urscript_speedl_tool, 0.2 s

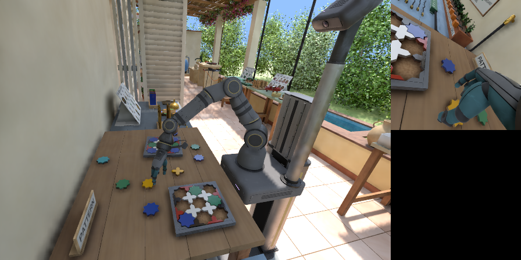R -116 506 579, 1 100 0, -42 0 -91, 39, tips 12 4 104, 13 75 106, 5 37 62. Base. Camera 561, 3 43 90, 100 -7 0

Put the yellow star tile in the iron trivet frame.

speedl(in_tool([-0.119, 0.033, 0.015, -0.01, 0.00, 0.24]), a=5)
rq_move(131)
set_thumb([0.000, 0.000, 0.000])
set_index([0.000, 0.000, 0.000])
set_middle([0.000, 0.000, 0.000])
set_base([0.000, 0.000, 0.00])
